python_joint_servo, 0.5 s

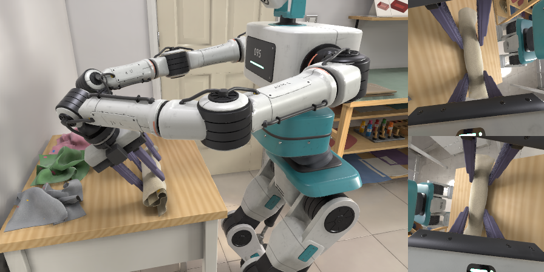R joints 81 -5 -80 36 -72 103 -43, 464 45 860, -51 23 -83, 85 1 -52, 43. L joints 83 24 -86 59 111 -106 -48, 464 145 860, -51 -18 -84, -85 -1 52, 42. Torso joints 302. Base. Camera 470 790 1270, -19 -89 -41, -98 21 0
right.servo_j([1.420, -0.086, -1.399, 0.631, -1.261, 1.797, -0.750])
right.gripper.move(0.043)
left.servo_j([1.448, 0.416, -1.501, 1.034, 1.943, -1.855, -0.838])
left.gripper.move(0.042)
torso.move(0.302)
base.move(0.000, 0.000, 0.000)

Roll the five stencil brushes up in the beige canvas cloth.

right.servo_j([1.415, -0.104, -1.400, 0.594, -1.253, 1.815, -0.760])
right.gripper.move(0.040)
left.servo_j([1.437, 0.412, -1.499, 1.023, 1.952, -1.865, -0.840])
left.gripper.move(0.040)
